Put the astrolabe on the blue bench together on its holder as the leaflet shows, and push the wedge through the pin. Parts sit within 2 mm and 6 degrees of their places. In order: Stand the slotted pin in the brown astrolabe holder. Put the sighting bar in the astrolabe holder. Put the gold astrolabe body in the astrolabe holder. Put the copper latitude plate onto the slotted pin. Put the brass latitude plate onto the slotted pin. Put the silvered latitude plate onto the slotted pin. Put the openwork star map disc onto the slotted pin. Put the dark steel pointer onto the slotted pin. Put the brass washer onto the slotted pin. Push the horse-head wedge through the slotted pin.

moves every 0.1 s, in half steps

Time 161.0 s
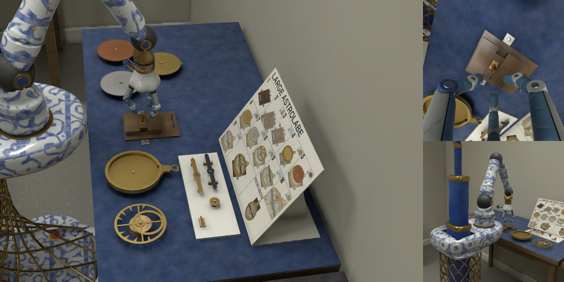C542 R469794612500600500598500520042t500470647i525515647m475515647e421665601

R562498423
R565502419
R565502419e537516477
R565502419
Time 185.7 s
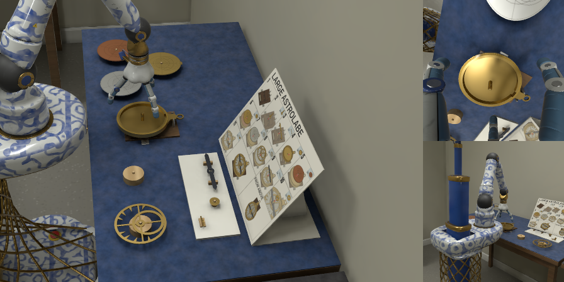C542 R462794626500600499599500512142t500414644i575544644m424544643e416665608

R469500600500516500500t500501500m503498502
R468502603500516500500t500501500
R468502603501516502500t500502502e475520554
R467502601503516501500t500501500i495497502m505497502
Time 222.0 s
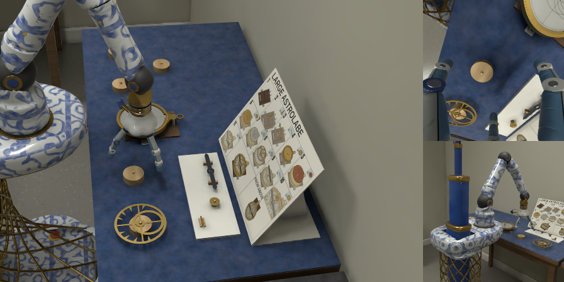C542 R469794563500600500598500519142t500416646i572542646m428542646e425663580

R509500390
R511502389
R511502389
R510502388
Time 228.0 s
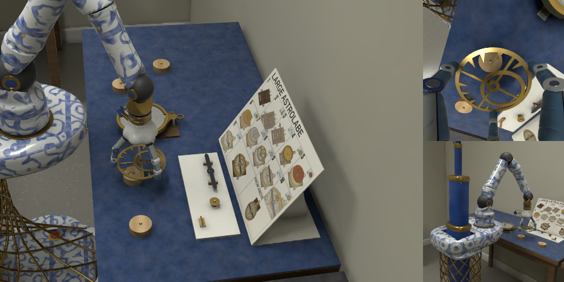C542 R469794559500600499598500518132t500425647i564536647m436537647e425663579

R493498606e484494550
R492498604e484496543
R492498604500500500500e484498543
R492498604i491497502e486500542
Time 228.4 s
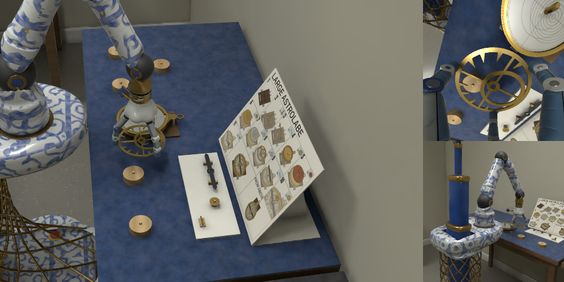C542 R467794581500600499598500518132t500425647i564536647m436537647e422662589

R492498604501500502500e487504544
R494498603e489506542
R494498603
R494498599
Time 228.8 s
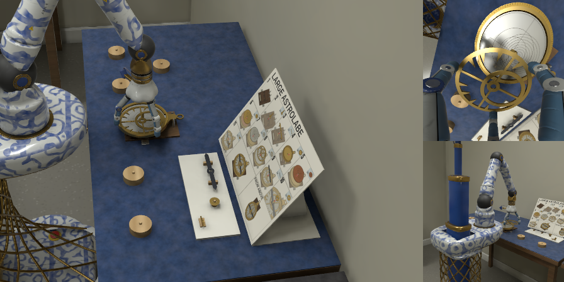C542 R466793603499600499598501518132t500426647i563537647m435537647e419663599

R495502581500500500500
R497508563
R499514536
R498518515
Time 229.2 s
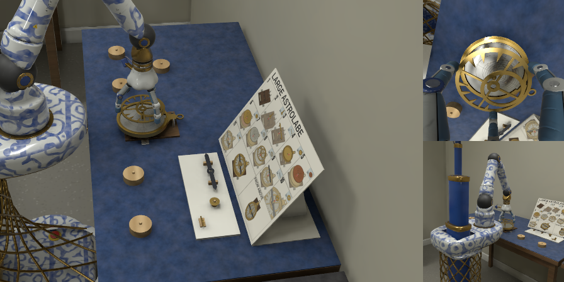C542 R466795617499600498598502518132t500426647i563537647m435537647e419666606

hold
R500504500
hold
hold
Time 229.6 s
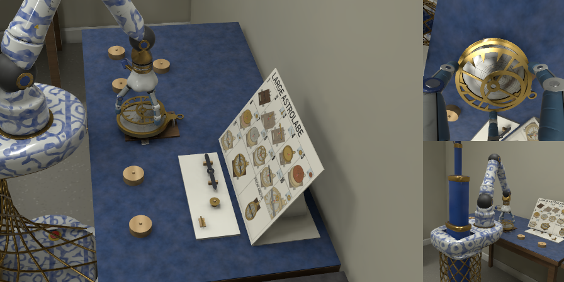C542 R466797617499600499598501518132t500426647i563537647m435537647e421666606

hold
Ri492496502m508498502
R500498500
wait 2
R500502500
R498506501500498500500
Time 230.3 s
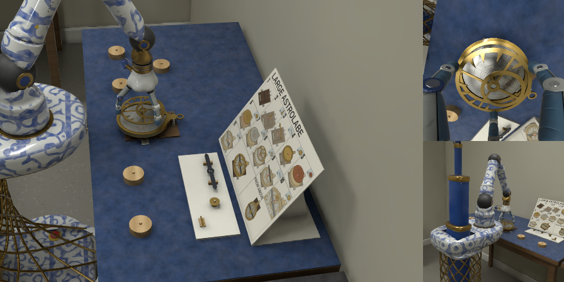C542 R466797617499600499598501518132t500426648i563536647m436538647e421666606

R497508499
R497506499
R500504500
R500502500
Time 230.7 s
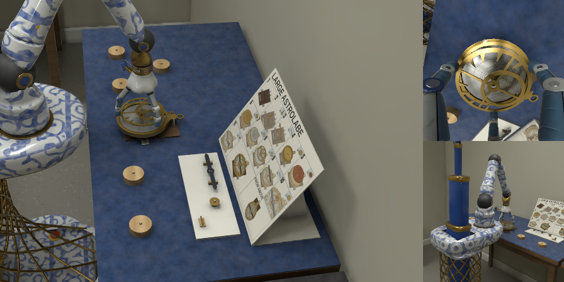C542 R465799617499600499598501518132t500426648i563536647m436538647e422667607

R500504500
R500508500
R500512500i491496502m507496501
R500514500
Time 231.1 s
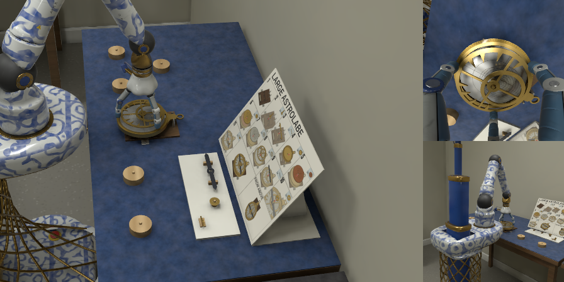C542 R465801617499600499598501518132t500426648i563536647m436537647e423668608

hold
R500502500501498497500
hold
R500500500500500500500
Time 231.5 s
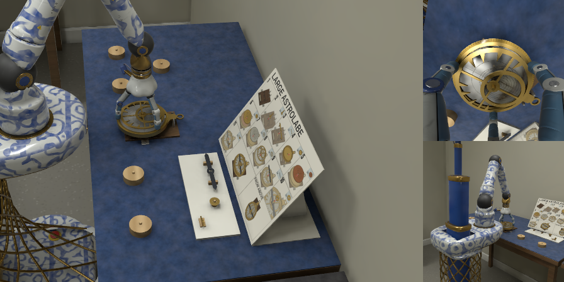C542 R465802617500600499598500519132t500426647i563536647m435537647e424669608

R500500500
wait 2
Ri492497502
Rt500502500i496499501m503499501
Rt500499500i501500500m499500500
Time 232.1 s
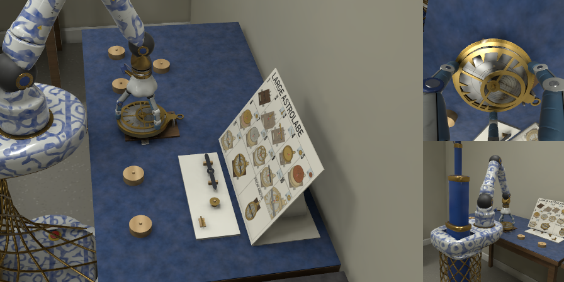C542 R465802617499600499598501519133t500426647i564537647m435537647e424669608

Ri501500500m499501500
Rt500498500i502501500m499501500
Rt500496500i503502500m497502500
Rt500492499i507504499m494504499
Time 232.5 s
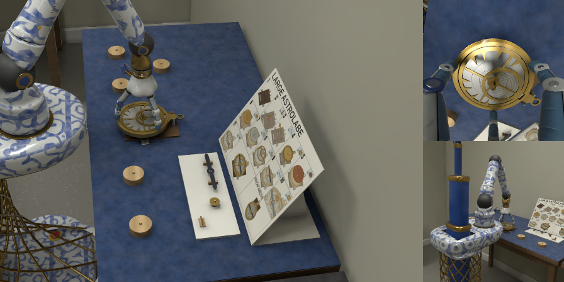C542 R465802617499600499598501519140t500422647i567538647m432539646e424669608

Ri506504499
hold
Rt500499499
hold
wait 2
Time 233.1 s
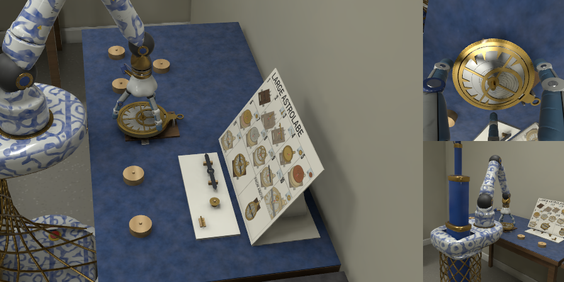C542 R465802617499600499598501519142t500416646i572542646m428542645e424669608

hold
R500488500
R501476497t500505501i498499501m501499501
R510462489t500511501i493496501m505497501
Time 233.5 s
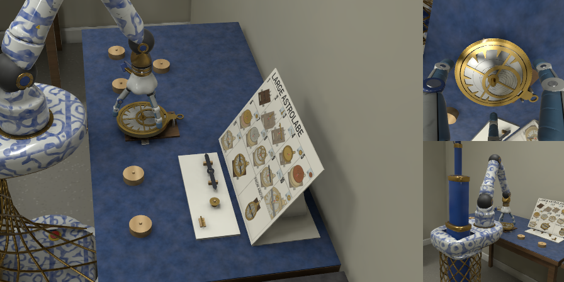C542 R465799617500600499598501519142t500419646i571541646m428542646e422667607

R524456478t500514501i490494501m509495501
R549468457t500511500i490494500m511494501
R566490440t500507500i491495499m510494500
R576502429t500505500i491495500m510494500
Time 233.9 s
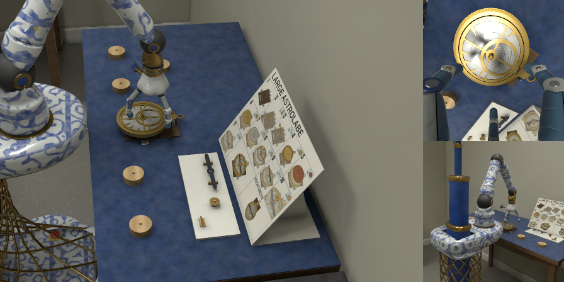C542 R476794607499600499598501519119t500433647i558533647m441534647e423666602

R577502428t500504500i490495500m510494500
R577502428t500504500i490494500m510494500
R576502429501502497500t500506500i490494500m510494500
R576502429t500507500i490494500m510494500
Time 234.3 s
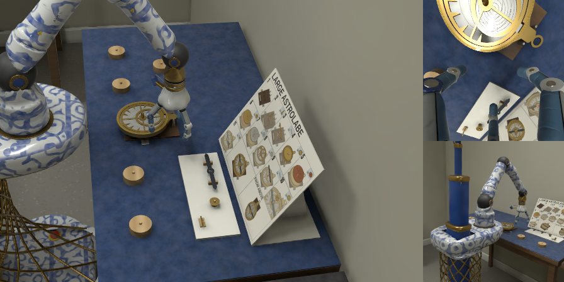C542 R492794592499600499598501518096t500439647i546527647m453527647e434671596

R577502428t500508500i490494500m510494500
R577502428t500508500i490494500m510494500
R576502429t500508500i490494500m510494500
R576502429t500509500i489494500m511494500
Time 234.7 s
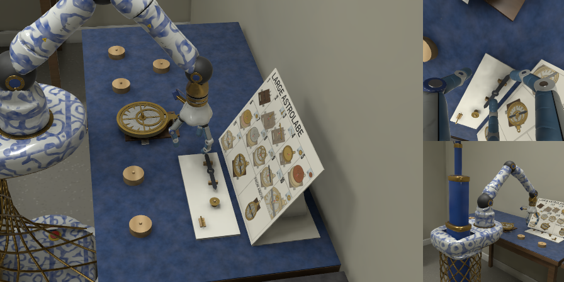C542 R507795577499600500598501518072t500450647i535520647m465520647e444678589

R573506433t500510500i489494500m511494500
R559518447t500512500i495497500m505497500
R540530463t500512500i496498500m505497500
R522532479t500513500i498499500
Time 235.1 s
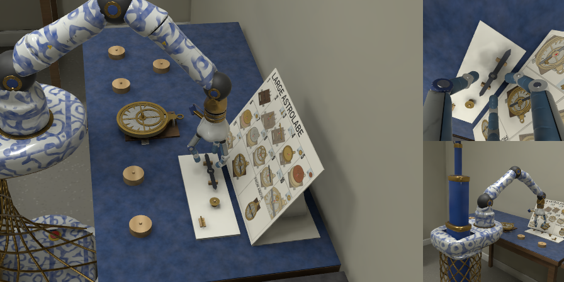C542 R518799566499600500598501518050t500464647i527516647m473516647e453687583

R509528492t500507498i488493496m512493496
R502516499t500502500i499499500m501499500
Rt500502500
hold
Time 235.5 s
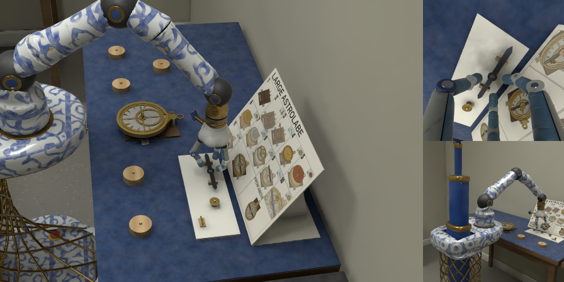C542 R519802566500600500598500518041t500469647i524514646m476514646e455690582

hold
Rm499501500
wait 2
R500508500
R500518500501502502500
R500526500
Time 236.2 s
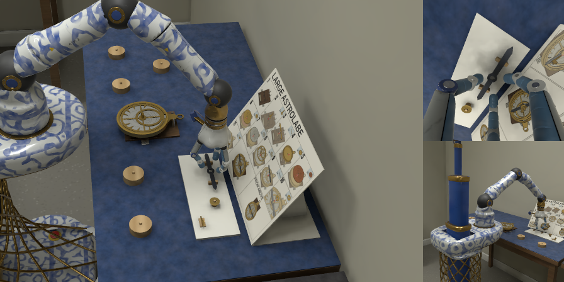C542 R519804566500600500598500518042t500471647i525514647m475515647e455691582

R500530500e512518504
R499528498e509516504
R500522500e507512503
R500512500
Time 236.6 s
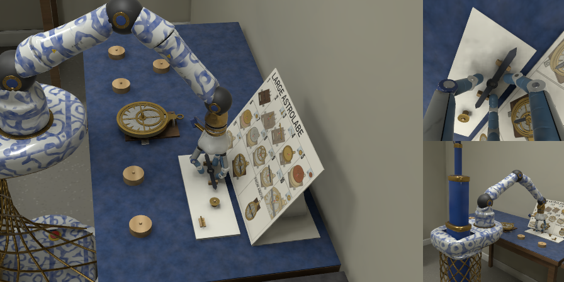C542 R519810565499600500598501517042t500471647i525514647m475515647e457694583

hold
hold
Rt500503500i497498500m503498500
Rt500508500i492496500m507496500
Ri494497500m506497500
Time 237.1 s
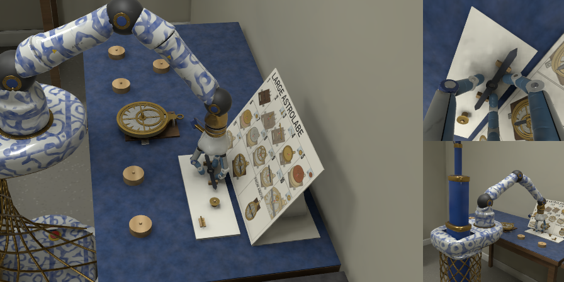C542 R519810566499600500598501517037t500474647i523513647m477513647e458695583

Rt500504499i494497498m506497498
Rt500502500i498499500m502499500
Rt500505500i496497500m504498500
Rt500504501
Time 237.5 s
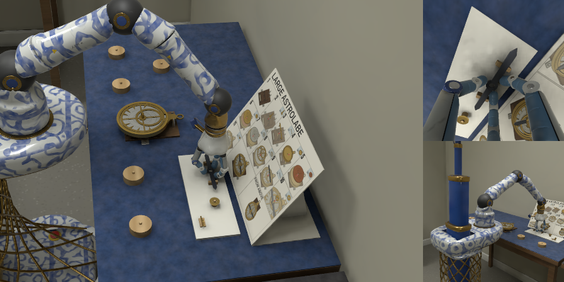C542 R519810566499600500598501517026t500479647i518510647m482511646e458695583

Rt500501500i499499500m500499500
Rt500503498i496497498m503497498
hold
Rt500506498i495496498m505496498
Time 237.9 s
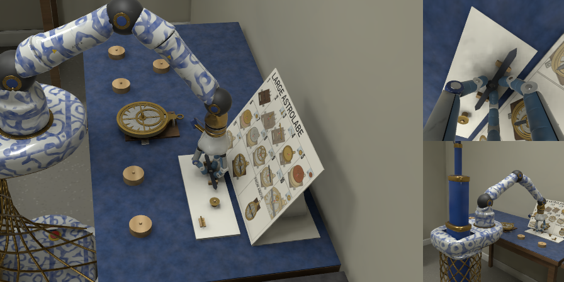C542 R519810566499600500598501517022t500480647i515509646m484510646e458695583

hold
Ri498497499m503497499
Rm501497499
Rt500504498i500497499m500497500
hold
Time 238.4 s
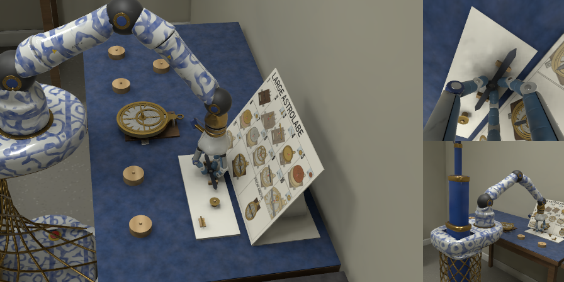C542 R519810566499600500598501517020t500480647i514509646m485510646e458695583

Rt500505498
R500498500
R500492500
R500484500
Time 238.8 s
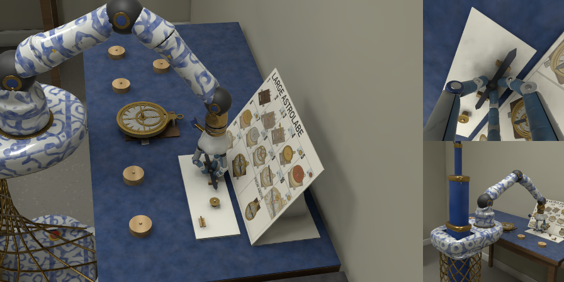C542 R519809566499600500598501517021t500480647i514509646m485510646e457694583

R499472498
R499464498
R500464500
R500470500
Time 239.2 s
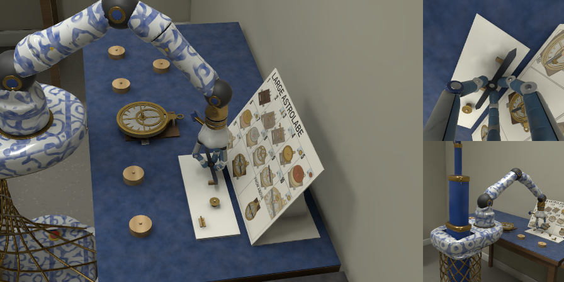C542 R519803566500600500598500517021t500480647i514509646m485510646e455691583

hold
R500494500
hold
hold
R492494505
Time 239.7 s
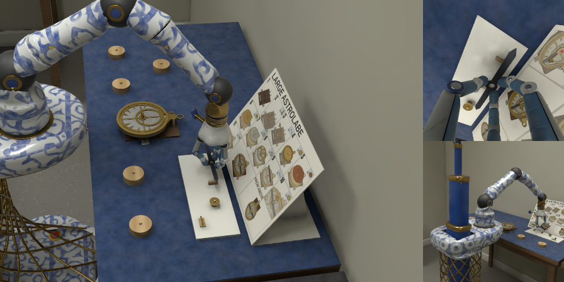C542 R519801566499600500598501517021t500480647i514509646m485510646e454690583

R482486516
R466476533
R450472548
R436476559502502499500
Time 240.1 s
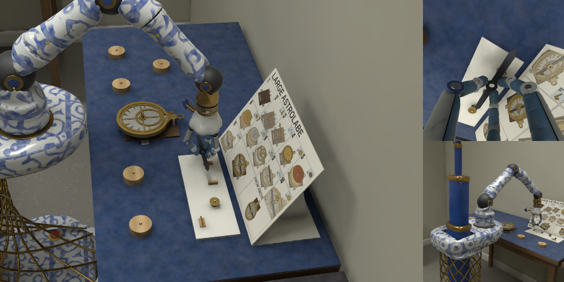C542 R511796573500600500598500517020t500480647i514509646m485510646e449683586

R427482567
R423490572
R422496575t500506498m501495499
R422498575
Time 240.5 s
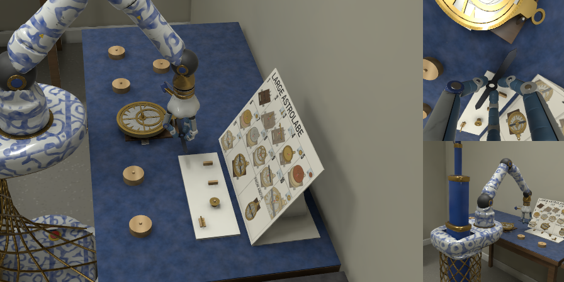C542 R495795589501600500599499516020t500480647i514509646m485509646e438674593

R421498573t500505498m500496499
R419498575i500497500
R419498575
R422498575501502502500
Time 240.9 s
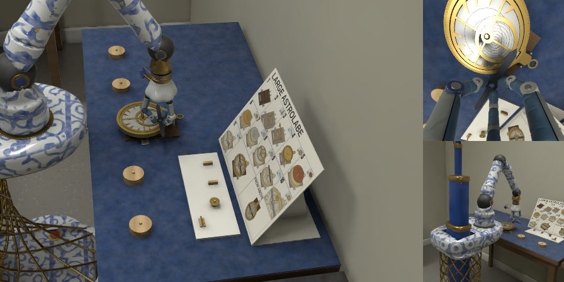C542 R479794605501600500599499516021t500480647i515509646m485509646e428668599

R424500571
R436502559
R451508545
R472514527
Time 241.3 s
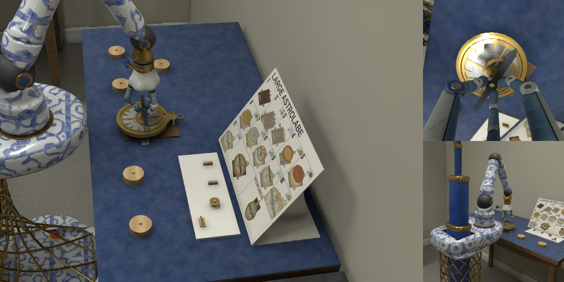C542 R467795617501600500599499516021t500480647i515509646m485509646e420665604

R487518513
R498512504
hold
hold
hold
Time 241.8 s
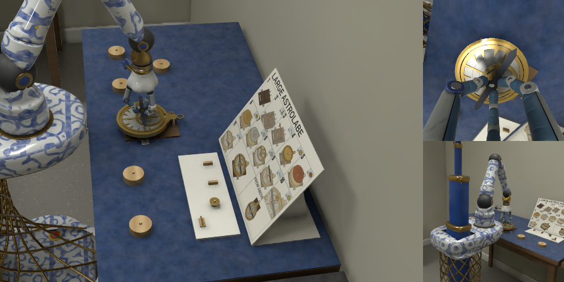C542 R466797618500600501599500516021t500480647i515509646m485509646e421666605

hold
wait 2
R500504500498498501500
R500510500498496501500
R500512500
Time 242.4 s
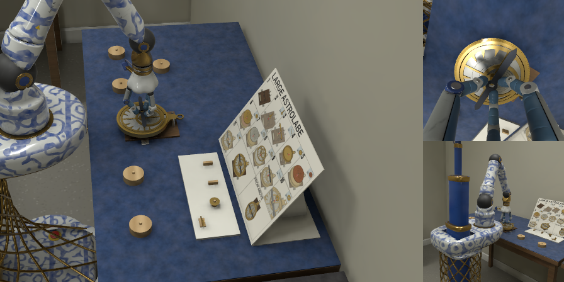C542 R466799618500600500598500517021t500480647i515509646m485509646e422667606

R500510500
R500510500
R500510500
R500508500
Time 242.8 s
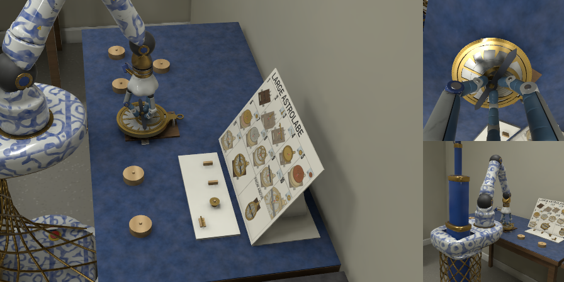C542 R466801618500600500598500517021t500480647i515509646m485509646e424668607

hold
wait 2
Rt500503499i500498500m500499500
Rt500501500i499500500m501500500
Rt500499500i501500500m499500500
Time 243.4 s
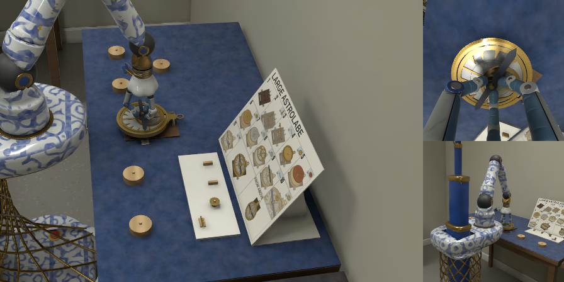C542 R466801618500600500598500517021t500480647i515509647m485510646e424668607

Rt500498500i502501500m498500500
Rt500498500i503501500m497501500
Rt500497500i503501500m497501500
Rt500492500i509504500m492504500
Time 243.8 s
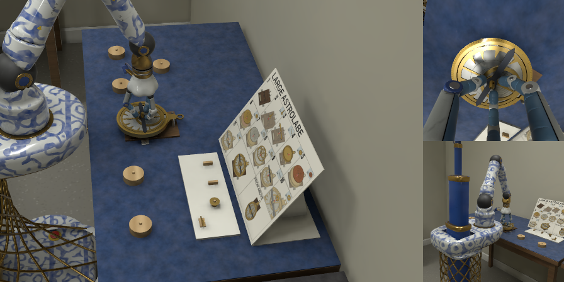C542 R466801618500600500598500517026t500477647i517511647m482511646e424668607

Rt500493499i508504500m492504500
hold
Ri503502500
hold
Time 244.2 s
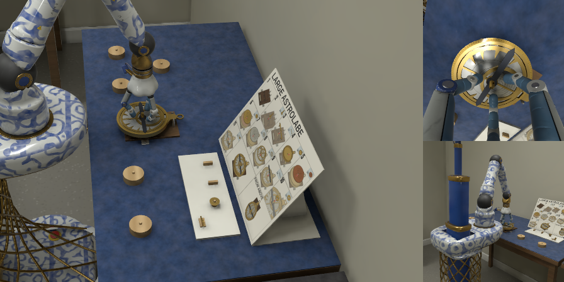C542 R466801618500600500598500517043t500470646i525515647m475515646e424668607

hold
Ri501500500
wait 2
R500488500
R502476496i499500500e480488498
R511464484t500501500
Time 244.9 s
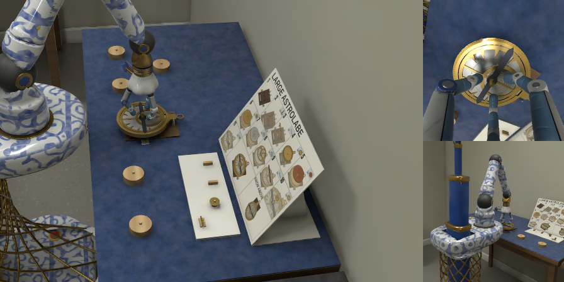C542 R466799617500600500598500517043t500470646i526515647m475515646e422667606

R522460467
R540472444
R554490424
R559502413
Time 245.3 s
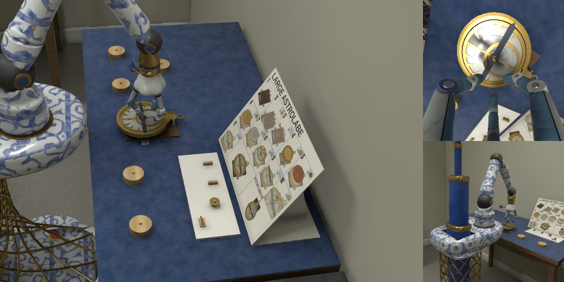C542 R473793607500600500598500517042t500471646i525515647m475515646e423666601

R561502412
R559502413
R560502415
R559502413
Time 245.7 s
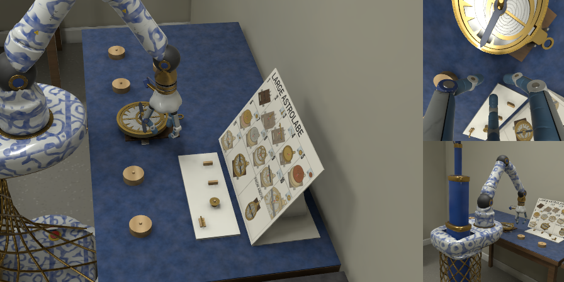C542 R486794588499600500598501517042t500471646i525515647m475515646e432669593

R559500413
R561500412
R561502412
R559502413
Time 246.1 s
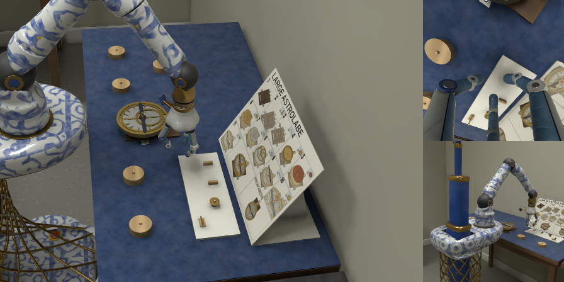C542 R498794570499600500598501517042t500471646i525515647m475515646e441674585

R560502415
R560502415
R559502413
R559500413
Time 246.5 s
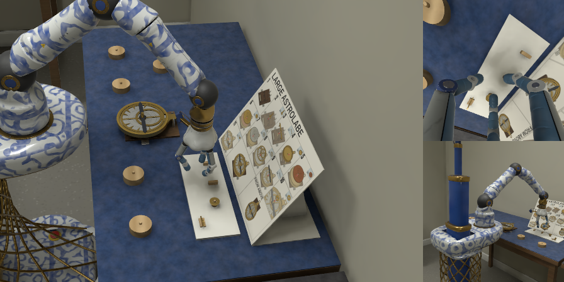C542 R510795551499600501598501518042t500471646i525515647m475515646e449682576

R558502416
R549516431
R535528450
R519532474
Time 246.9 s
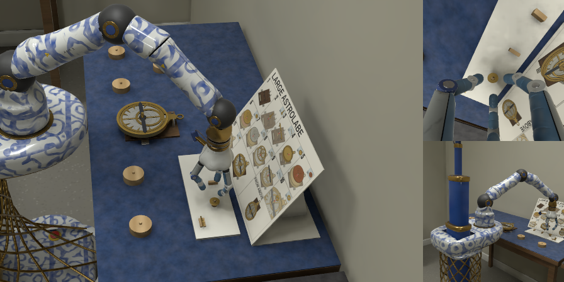C542 R519798537499600501598501518042t500471646i525515647m475515646e456693567

R507528489
R502516499499498498500
hold
hold
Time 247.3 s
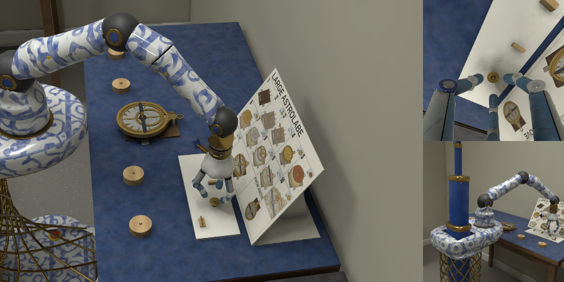C542 R520802535500600500598500518042t500471646i525515647m475515646e457696566

hold
hold
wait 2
R497510499
R497520499499502498500
